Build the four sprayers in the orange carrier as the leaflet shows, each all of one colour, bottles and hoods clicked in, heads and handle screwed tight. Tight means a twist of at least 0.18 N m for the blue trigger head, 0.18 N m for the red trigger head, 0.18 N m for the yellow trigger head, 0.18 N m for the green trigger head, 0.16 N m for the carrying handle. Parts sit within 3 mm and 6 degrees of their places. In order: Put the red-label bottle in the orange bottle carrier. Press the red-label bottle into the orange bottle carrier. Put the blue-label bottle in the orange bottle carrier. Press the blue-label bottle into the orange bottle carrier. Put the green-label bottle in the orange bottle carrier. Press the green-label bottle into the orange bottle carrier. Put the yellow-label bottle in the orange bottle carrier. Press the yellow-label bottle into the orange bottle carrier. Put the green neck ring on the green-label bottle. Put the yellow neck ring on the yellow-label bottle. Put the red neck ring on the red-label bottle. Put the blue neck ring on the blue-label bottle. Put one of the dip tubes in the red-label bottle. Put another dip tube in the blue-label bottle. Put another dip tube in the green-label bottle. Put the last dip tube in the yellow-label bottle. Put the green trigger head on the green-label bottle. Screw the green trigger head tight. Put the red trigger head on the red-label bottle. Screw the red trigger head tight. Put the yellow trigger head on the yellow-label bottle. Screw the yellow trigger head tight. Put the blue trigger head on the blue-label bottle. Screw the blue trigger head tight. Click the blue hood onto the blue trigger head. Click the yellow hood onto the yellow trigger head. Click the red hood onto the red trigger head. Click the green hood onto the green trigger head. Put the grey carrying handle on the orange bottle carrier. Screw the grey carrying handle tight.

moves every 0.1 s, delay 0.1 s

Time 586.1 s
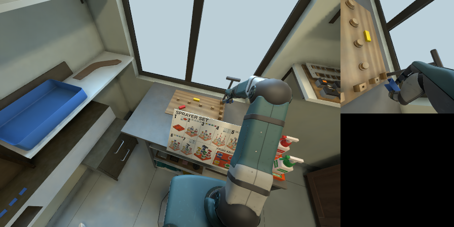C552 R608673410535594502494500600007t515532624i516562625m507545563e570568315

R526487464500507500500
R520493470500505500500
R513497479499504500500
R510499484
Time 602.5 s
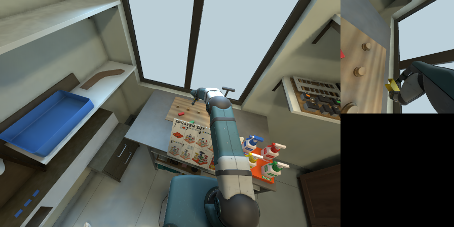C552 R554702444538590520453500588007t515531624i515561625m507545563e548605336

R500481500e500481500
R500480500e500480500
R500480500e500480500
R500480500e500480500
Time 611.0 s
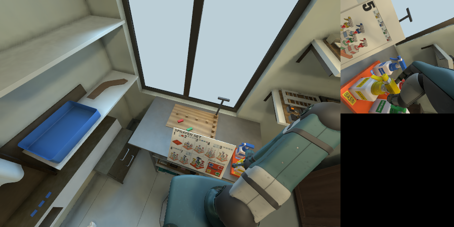C552 R623710312539591485537499593021t515523624i515571625m506544571e601573297

R499480503t501499500i500501500m500500502
R498481505500499500500
R497486508500498501500t500499500
R495488514501498501500
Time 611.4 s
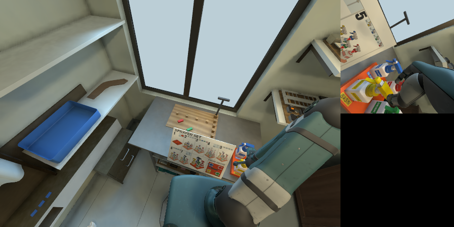C552 R623703314539591485536499593022t515522624i515572625m506544574e597566295

R493487520501497502500
R487484530502495503500
R481480539502493503500
R475480544502492504500
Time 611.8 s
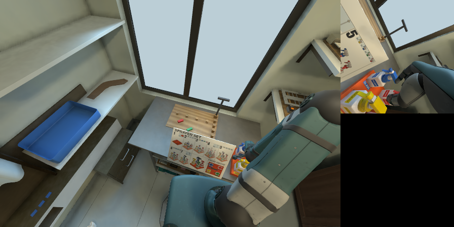C552 R618697324537592489530499595022t515522624i515572625m506544574e589560295

R470483546502492505500
R467487546502492505500
R464490545502492505500
R462493544502492505500
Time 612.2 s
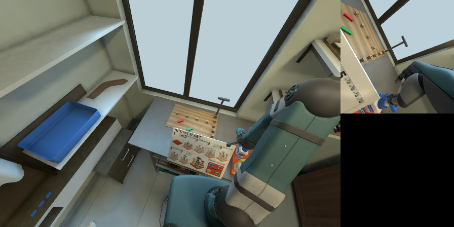C552 R606690343532595496519498598022t515522624i515572625m506544574e577555298

R460496543502493506500
R458498542501493506500
R457499541501493506500
R457501541501494506500
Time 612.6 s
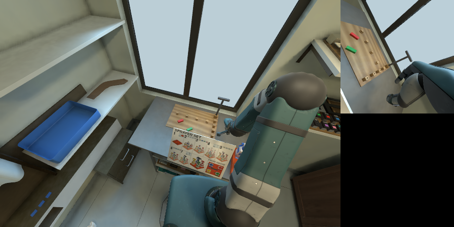C552 R590689361525597500509497600022t515522624i515572625m506544574e568554303

R457504540501494506500
R457508539501495505500
R457511538501495505500
R457517536500496505500
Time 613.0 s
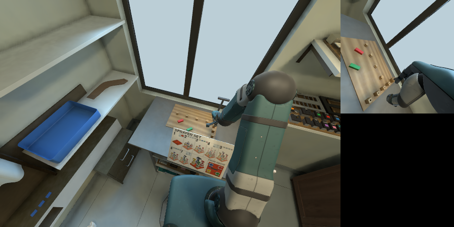C552 R573691377518598503501497600022t515522624i515572625m506544574e560558310

R457522534500496505500
R458528531500497505500
R460532528500497504500
R463536525500497504500
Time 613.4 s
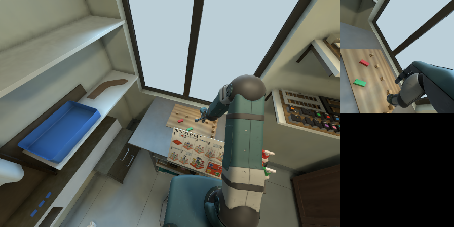C552 R556701391511599502496498600022t515522624i515572625m506544574e553568320

R464539522500497504500
R466542520500498503500
R468544518500498503500
R469546517500498503500
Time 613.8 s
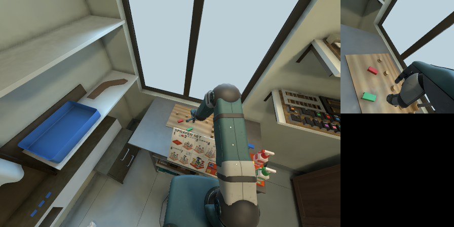C552 R542717400506600501492499600022t515522624i515572625m506544574e546584330

R469546517500498503500
R469545516500499503500
R472543515500499503500
R479536511500499502500
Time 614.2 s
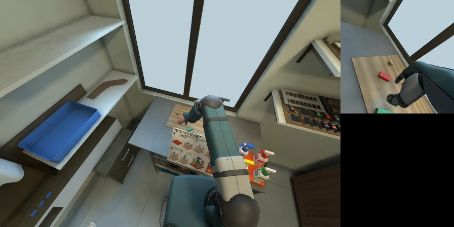C552 R529736407502600500490500599022t515522624i515572625m506544574e539604336

R488528507
R495516502
hold
R500500500
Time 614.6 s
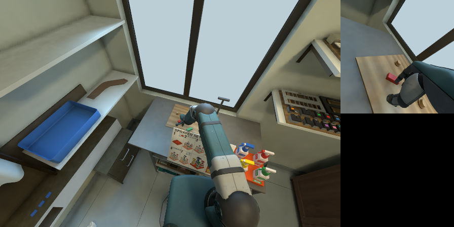C552 R524746410500600500489500599022t515522624i515572625m506544574e536617337

hold
R499501500500500500500
R495504499500499500500
R491509499
R492513499500499500500
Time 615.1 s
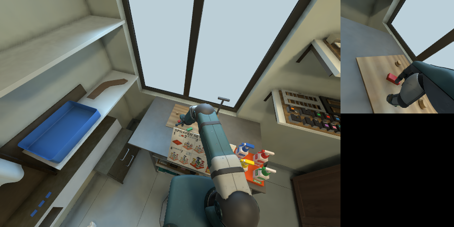C552 R523746410500600500488500599022t515522624i515572625m506544574e535618337

R495516499
R498516499
R498514500
R497507506500499500500
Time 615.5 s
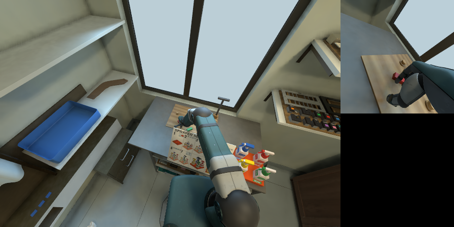C552 R521753409500600500487500599022t515522624i515572625m506544574e534624336

R495502512
R492499517500499500500
R491499520
R493499522
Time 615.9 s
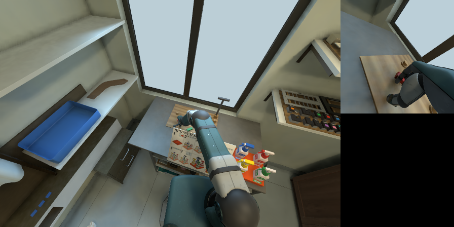C552 R518754414500600500486500599022t515522624i515572625m506544574e533629336

R496500521
R497497513
R498493505501499500500
R498487500
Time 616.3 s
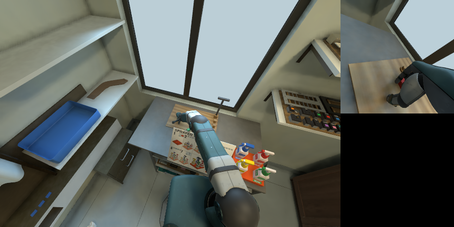C552 R516754421500600499486501599022t515522624i515572625m506544574e533636335

R500484500500500500500
R507487504500502500500
R516495508500503500500
R523498512500504500500
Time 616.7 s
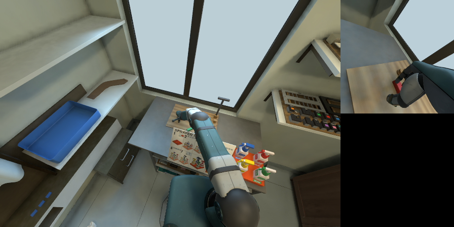C552 R517748422500600500486500599022t515522624i515572625m506544574e533630336

R527498514500504500500
R524498512500504500500
R519499509500503500500
R510499505
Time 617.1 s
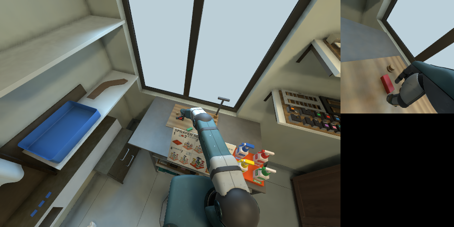C552 R527748427500600500492500600022t515522624i515572625m506544574e538634336

hold
R501500500
hold
R501502500
R500508500
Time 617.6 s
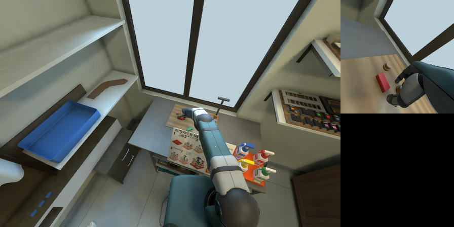C552 R529747429500600500493500600022t515522624i515572625m506544574e539635336

R500515500
R500517500
R500514499
R498508492
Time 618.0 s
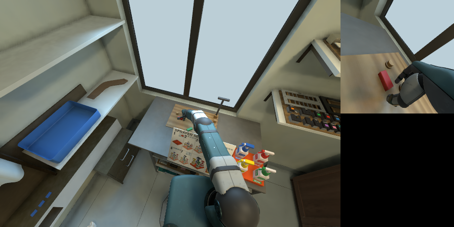C552 R529753429500600500493500600022t515522624i515572625m506544574e539642334

R496502484
R493499478500499500500
R490499476500498500500
R486500477500497500500
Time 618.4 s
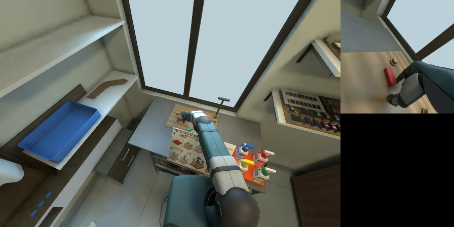C552 R528754423500600500492500600022t515522624i515572625m506544574e538637335

R482500479500496500500
R478500483499496500500
R476500487499496500500
R473500492499495500500
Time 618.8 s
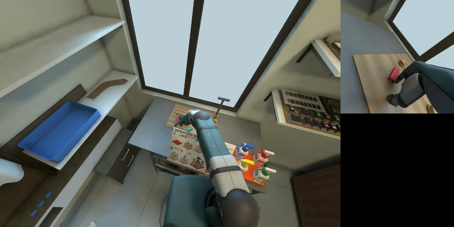C552 R521754414500600501487499599022t515522624i515572625m506544574e534629336

R473500496500495500500
R479498499500496500500
R487496499
R494488499
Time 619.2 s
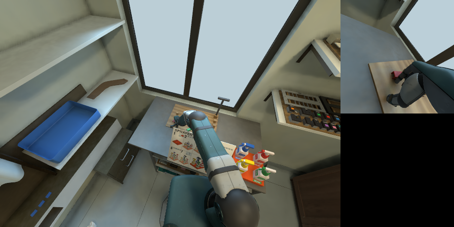C552 R511754412500600500481500598022t515522624i515572625m506544574e529629335

R498482501t500497500i500503500
R499485508501497498500
R499493515501493495500
R498498524502490493500
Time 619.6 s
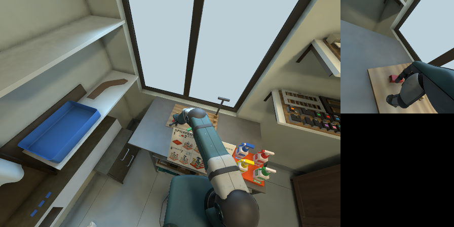C552 R509749414501600501479499598025t515520624i515574625m506544574e528624336

R497498528502489492500
R497498525502490493500
R498498518502493495500
R499499510502496497500
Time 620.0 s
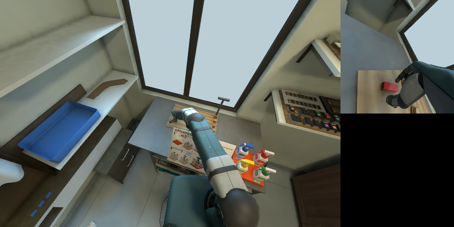C552 R508748424511599504465500594026t515519624i515575625m506544574e528633335

hold
hold
hold
hold
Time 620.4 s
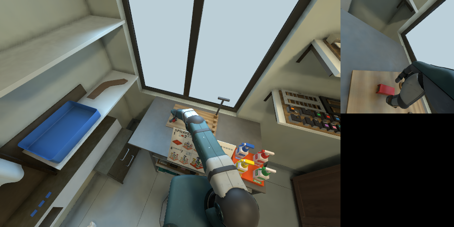C552 R508747426514599506461500592026t515519624i515575625m506544574e528636334

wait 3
R499500499502495497500t500503500i500499500
R498500498505489493500t500509499i500493499m500500499
R497501496508483489500t500503500i500499500m500499500
R497502495510480486500t501508498i501493499m500500499
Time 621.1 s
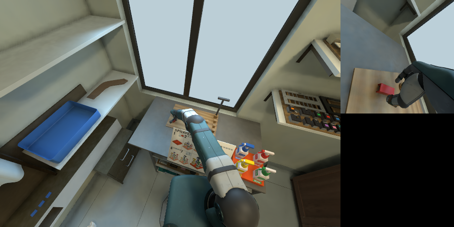C552 R508747426518598510455499589022t515522624i515573625m506544574e528635334

R497501496511480485500t500498500i500499500m500500501
R497502497510482486500t500504499i500495499m500500499
R498507497507488490500t500496501i499502501m500500501
R500513498504493494500t500497501
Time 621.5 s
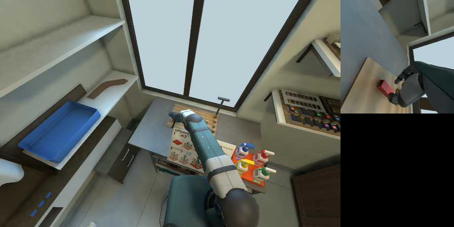C552 R507748425532590531431499573016t515526624i516569624m506544573e526633334

R500515499
R499515499t500504500i500495500
R499510499
Rt500505500i500494500
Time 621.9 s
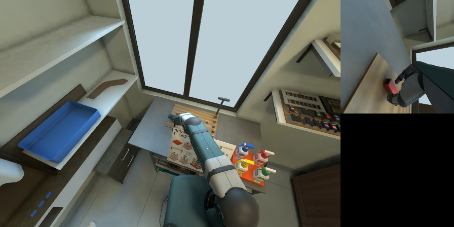C552 R507753425534587537427500568018t515524624i515570626m506544574e526639333

Rt500504500i500495500
Rt500504500i500495500
Rt500504500i501494500
Rt500502499i500496499
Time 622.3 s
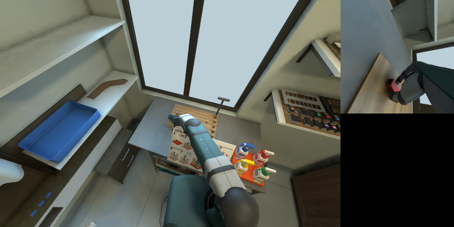C552 R507754425534587537427500568010t515530624i515564626m506544574e526640332

Rt500509497i501490496m500500498
Rt501516495i502484494m500500497
Rt502518494i503484494m500500497
Rt502518494i503484494m500500497
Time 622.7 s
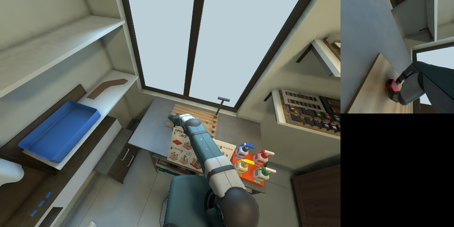C552 R507754425534587537427500568008t515530624i515561625m506544572e526640332

Rm500500497
Rm500500497
Ri502483494m500500497
hold
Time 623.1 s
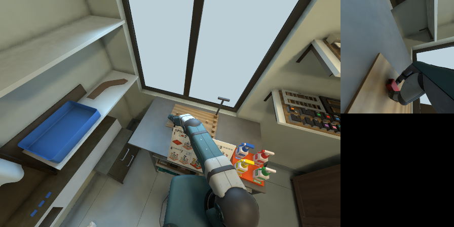C552 R507754425534587537427500568007t515531624i516561625m506544568e526640332

R501498500m500500497
R504490500
R509482499500501500500m500500497
R521478496500503500500
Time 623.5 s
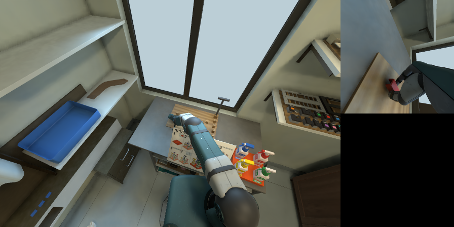C552 R508752425534586537427500569007t515531624i515561625m507544565e526638333

R534478493500505500500
R543476492499507500500m500501499
R549474491499508500500
R551474491500508500500
